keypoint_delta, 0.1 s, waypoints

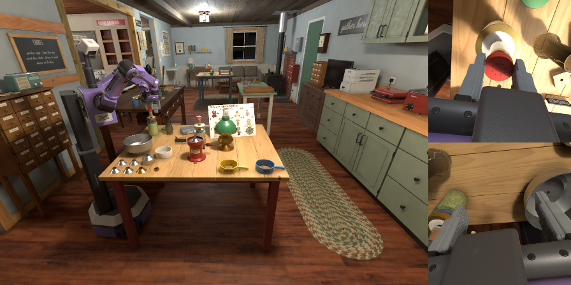R -471 435 1565, 0 100 0, 6 0 -100, 94. L -594 472 1748, 0 98 19, 100 0 -1, 39. Base. Camera 730, -1 43 90, 100 2 0

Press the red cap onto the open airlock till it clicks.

R499499501500500499500500499 L500502506492500499509500499
